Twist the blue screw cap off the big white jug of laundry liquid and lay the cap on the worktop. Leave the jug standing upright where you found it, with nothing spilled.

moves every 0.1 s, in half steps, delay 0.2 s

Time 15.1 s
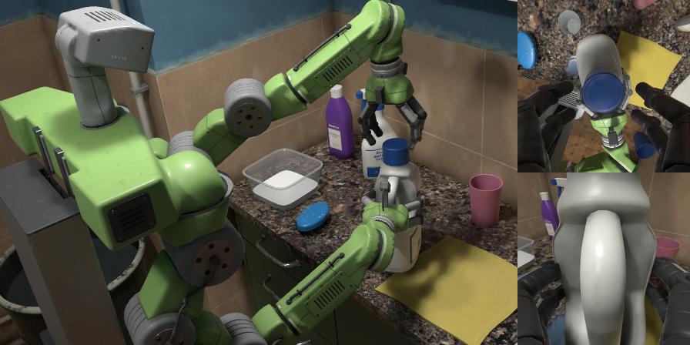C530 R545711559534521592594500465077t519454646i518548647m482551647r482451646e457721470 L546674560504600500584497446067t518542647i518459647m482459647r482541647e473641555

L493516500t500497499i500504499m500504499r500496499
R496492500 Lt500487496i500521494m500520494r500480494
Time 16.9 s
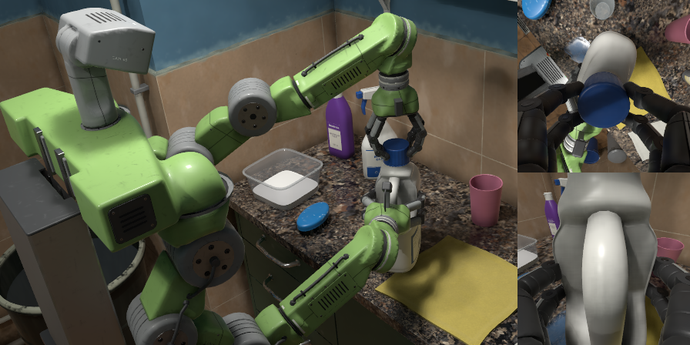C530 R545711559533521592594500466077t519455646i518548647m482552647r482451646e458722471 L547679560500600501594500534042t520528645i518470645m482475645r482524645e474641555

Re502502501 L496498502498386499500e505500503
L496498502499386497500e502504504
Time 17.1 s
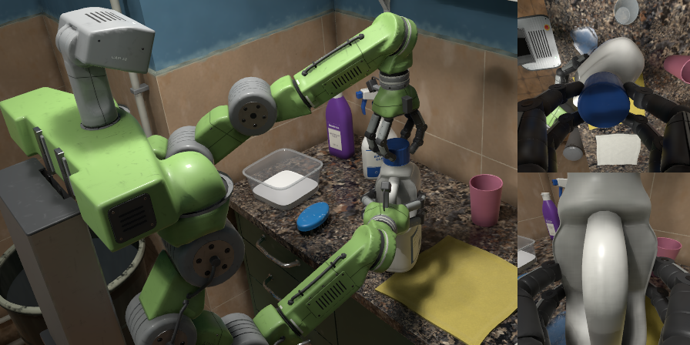C530 R545711559534521592594500466077t519455646i518548647m482552647r482451646e457722470 L547679561500600500571500570042t520528645i518470645m482475645r482525645e474640555

Re503504502 L496498502501388498500e503504502
L496498502501388498500e502504501
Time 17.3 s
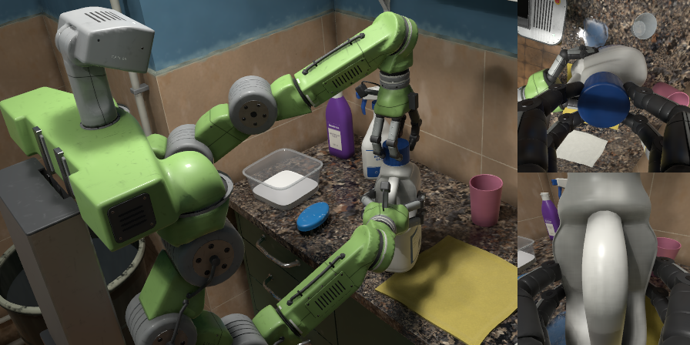C530 R545711559534521592594500465077t519455646i518548647m482552647r482451646e457722470 L548679561500600500546500589042t520528645i518470645m482475645r482525645e474640555

L494496501499388497500e501504503
L493498503499388497500e502504504
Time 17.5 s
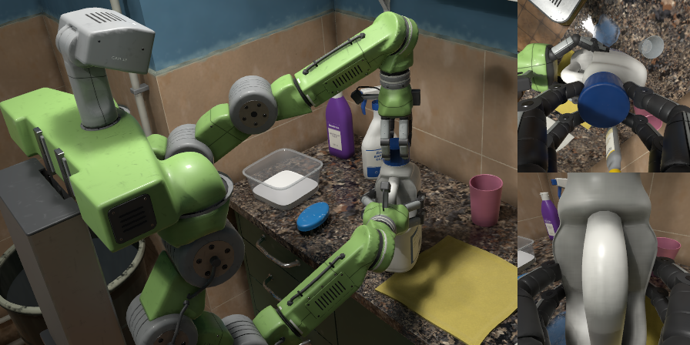C530 R545711559534521592594500465077t519455646i518548647m482552647r482451646e457723470 L548679561500600500507500600042t520528645i518470645m482475645r482525645e474640555

L493498503501388498500e501506503
L493498503501388498500i501551471m501546472r501454472e499506502
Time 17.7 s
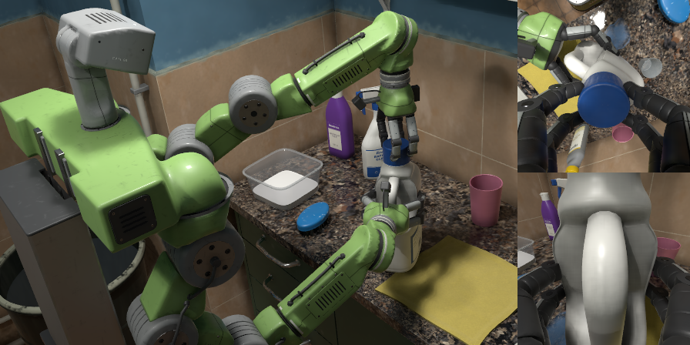C530 R545711559534521592594500465077t519455646i518548647m482552647r482451646e457723470 L548679561500600500456500590042t520528645i518470645m482475645r482525645e474640555

Re503496502 L492498502499388497500e501504503
L492498502499388497500e501506503
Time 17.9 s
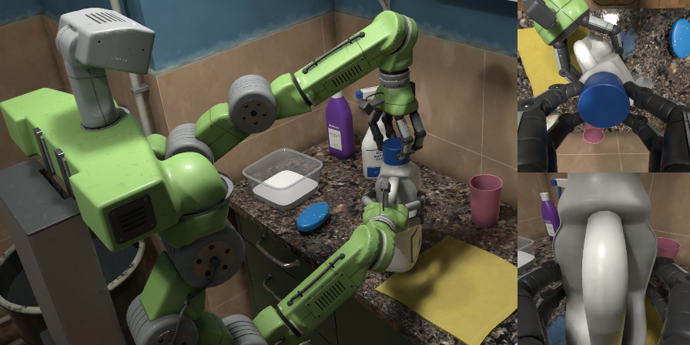C530 R545711559534521592594500465077t519455646i518548647m482552647r482451646e457723470 L547679562500600500430500572042t520528645i518470645m482475645r482525645e474640555

L492498502501388498500e502508501
L493498500501388498500e502508501
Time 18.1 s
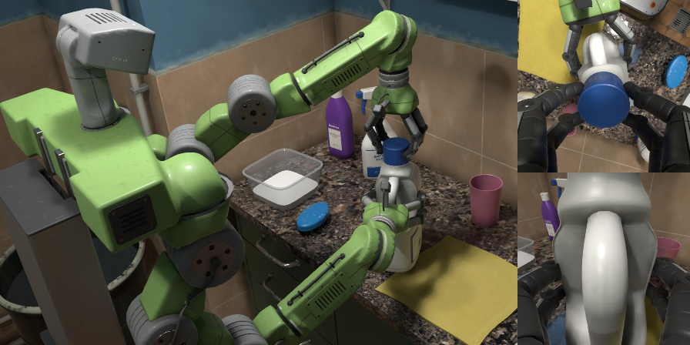C530 R545711559534521592594500465077t519455646i518548647m482552647r482451646e457722470 L547678562500600500404500527042t520528645i518470645m482475645r482524645e473640556

L491496499501388498500e502502501
L491498499501388498500e502506501
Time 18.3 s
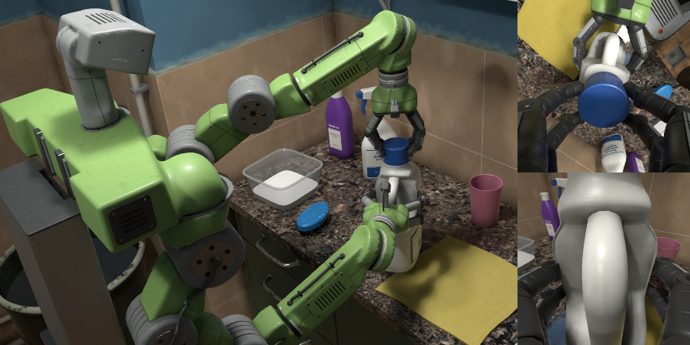C530 R545711559534521592594500465077t519455646i518548647m482552647r482451646e457723470 L547678562500600500401500486042t520528645i518470645m482475645r482525645e473640556

Re502494501 L491498499501388498500i501551471m501546472r501454472e502510501
L492498497501390498500i501551471m501546472r501454472e502508501
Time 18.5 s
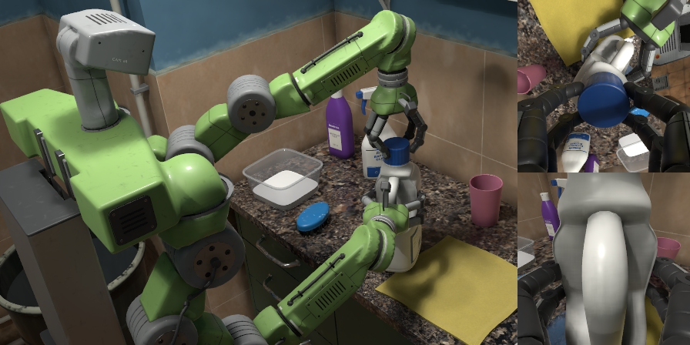C530 R545711559534521592594500465077t519455646i518548647m482552647r482451646e457723470 L547678562500600500410500456042t520528645i518470645m482475645r482525645e473640556

L492498497501400498500i501551471m501546472r501454472e503502499
L492498497501414498500i501551471m501546472r501454472e503500499
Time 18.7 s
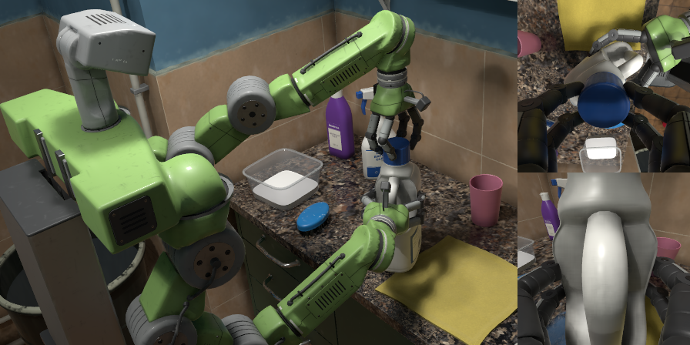C530 R545711559534521592594500465077t519455646i518548647m482552647r482451646e457722470 L546678562500600499435500424042t520528645i518470645m482475645r482525645e473640555

L494496499501434498500i501551471m501546472r501454472e503500499
L494494499500454500500i501551471m501546472r501454472e503504499
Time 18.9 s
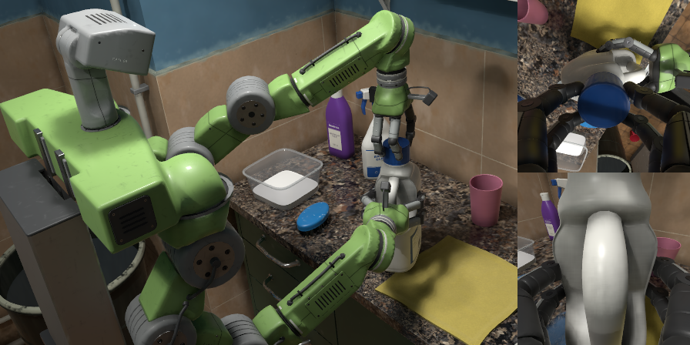C530 R545711559534521592594500465077t519455646i518548647m482552647r482451646e457722470 L546678561500600500469500405042t520528645i518470645m482475645r482525645e473640555

L494492499500476500500i502551471m502546472r502454472
L493490500i502551471m502546472r502454472
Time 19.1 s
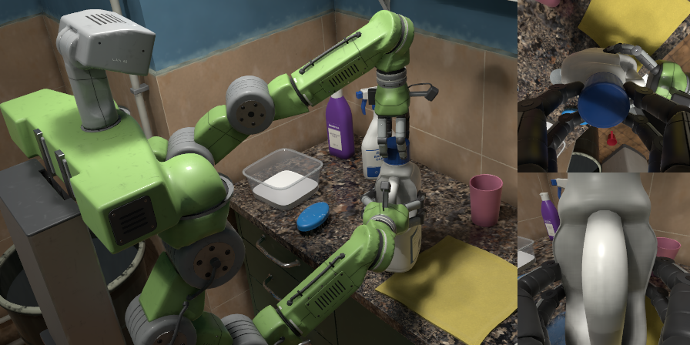C530 R545710559534521592594500465077t519455646i518548647m482552647r482451646e457722470 L546678561500600500483500401042t520528645i518470645m482475645r482525645e473640555

L493492500i502551471m502546472r502454472
L493494500501500498500i502551471m502546472r502454472
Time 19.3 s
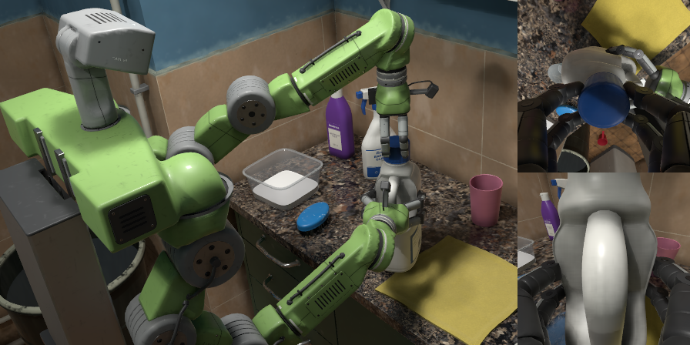C530 R545711559534521592594500465077t519455646i518548647m482552647r482451646e457722470 L546677561500600500484500401042t520528645i518470645m482475645r482525645e473640555

Li502551471m502546472r502454472
L494498499500500500500i502551471m502546472r502454472
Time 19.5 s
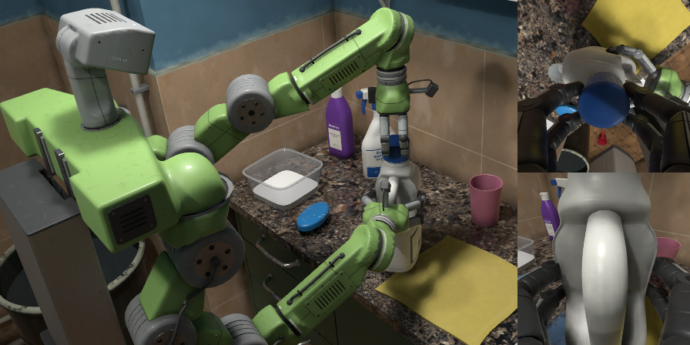C530 R545711559534521592594500465077t519455646i518548647m482552647r482451646e457722470 L546677561501600500484500401042t520528645i518470645m482475645r482525645e473640555

Li502551471m502546472r502454472
Lt498466485i502551471m502546472r502454472
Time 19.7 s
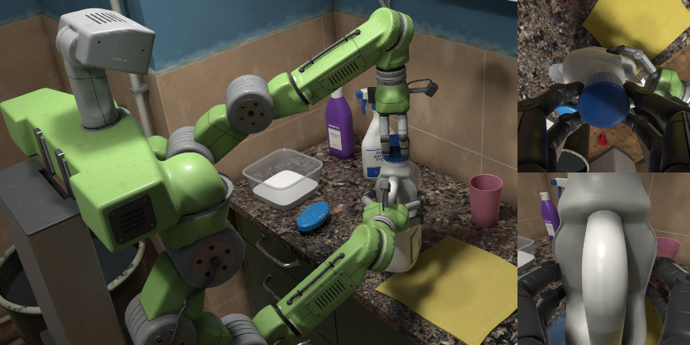C530 R545711559534521592594500465077t519455646i518548647m482552647r482451646e457722470 L546677561500600500484500401042t520528645i518470645m482475645r482525645e473640555

L493496500i502551471m502546472r502454472
L493486500i502551471m502546472r502454472
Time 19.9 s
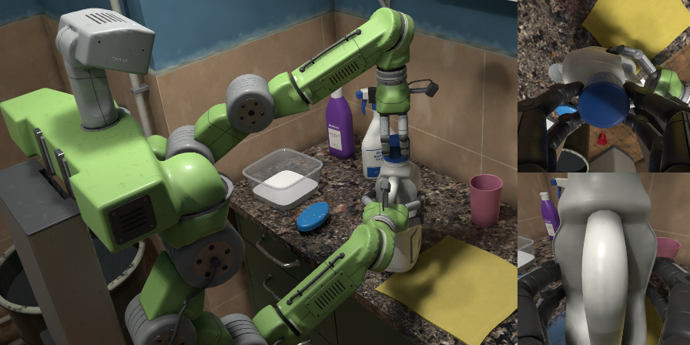C530 R545711559534521592594500465077t519455646i518548647m482552647r482451646e457722470 L546677561500600500484500401042t520528645i518470645m482475645r482525645e473639555

L493474500i502551471m502546472r502454472
L492460502500506500500i502551471m502546472r502454472
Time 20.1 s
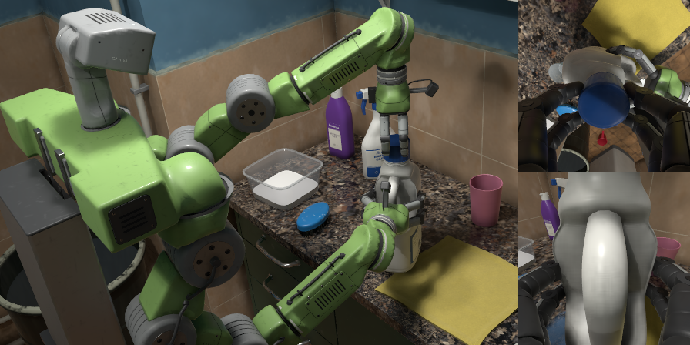C530 R545711559534521592594500465077t519455646i518548647m482552647r482451646e457722470 L546676561500600500484500401042t519528645i518470645m482475645r482525645e473638555

L490454505501512498500i502551471m502546472r502454472
L485462521502518489500i502551471m502546472r502454472
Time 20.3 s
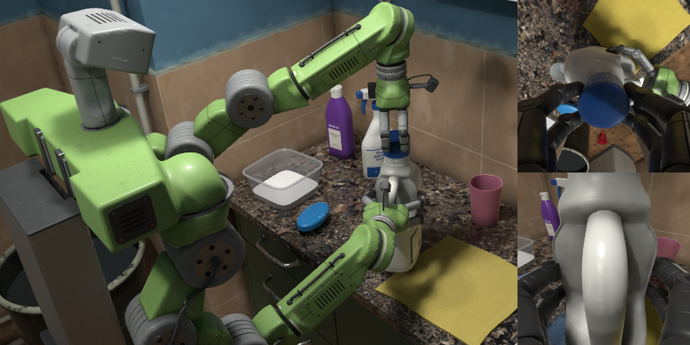C530 R545711559534521592594500465077t519455646i518548647m482552647r482451646e457722470 L546672561500600500483500402042t519528645i518470645m482475645r482525645e473635555

L478478538503524483500i502551471m502546472r502454472
R500494504 L470498564504530482500i502551471m502546472r502454472
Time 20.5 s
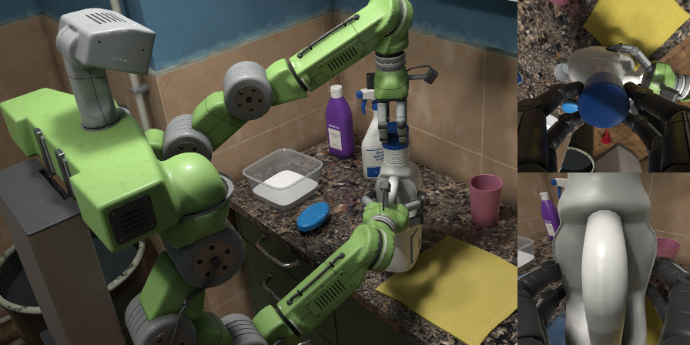C530 R545711558534521592594500465077t519455646i518548647m482552647r482451646e457722470 L545667564505600501474502403042t519528645i518470645m482475645r482525645e471633556

R505494510 L462512584509536482500i502551471m502546472r502454472
R513494520 L457532600512540484500i502551471m502546472r502454472
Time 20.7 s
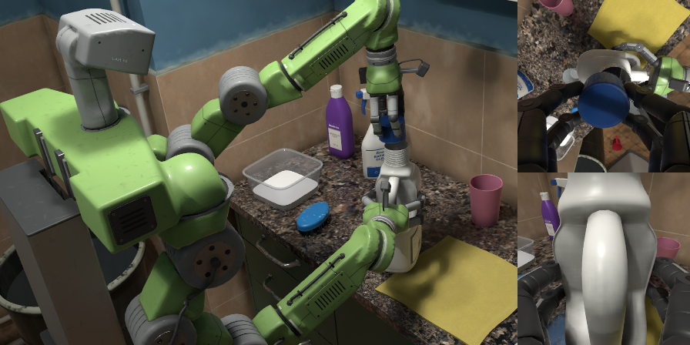C530 R546711559534521592594500465077t519455646i518548647m482552647r482451646e458722471 L544667569511599502466505406042t519528645i518470645m482475645r482525645e468639559

R521492530 L455548606515540488500i502551471m502546472r502454472
R533492542 L459564604514540492500i502551471m502546472r502454472
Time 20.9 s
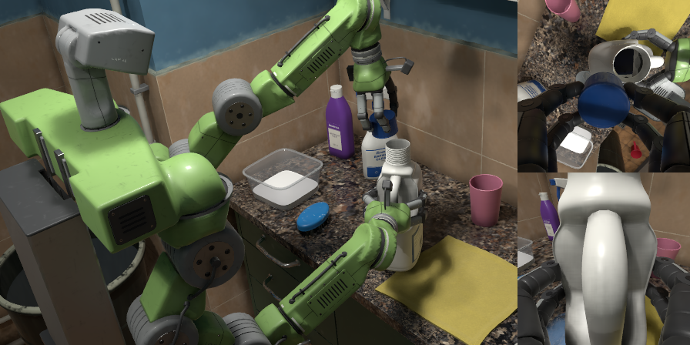C530 R547711561534522592594500465077t519455646i518548647m482552647r482451646e460722472 L540670580518598504453512412042t519528645i518470645m482475645r482525645e463648563

R542494550e529496518 L460574598515540498500i502551471m502546472r502454472e474586545
R547494557e527490517 L464584593516540501500i502551471m502546472r502454472e471574539
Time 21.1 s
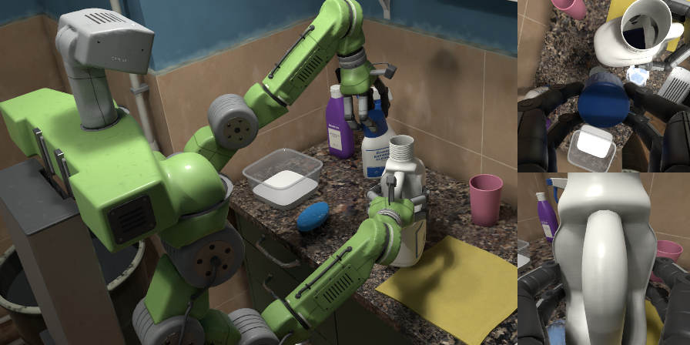C530 R551710565534521592594500465077t519455646i518548647m482552647r482451646e464721474 L536676591522597506441519421042t519528645i518470645m482475645r482525645e460659569

R548492563e530484521 L465590587514540504500i502551471m502546472r502454472e472566534
R546490571e532482525 L468596579514538508500i502551471m502546472r502454472e478558531
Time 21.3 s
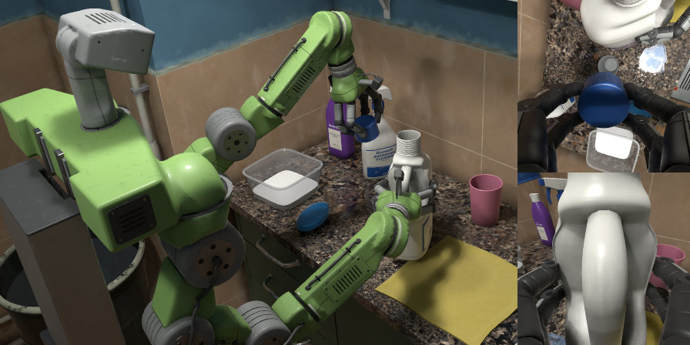C530 R558711573534521592594500465077t519455646i518548647m482552647r482451646e470719478 L532688604524597509428523435042t519528645i518470645m482475645r482525645e457667573

R542490573 L470600571511538512500i502551471m502546472r502454472
R538490575 L475606562506536513500i502551471m502546472r502454472
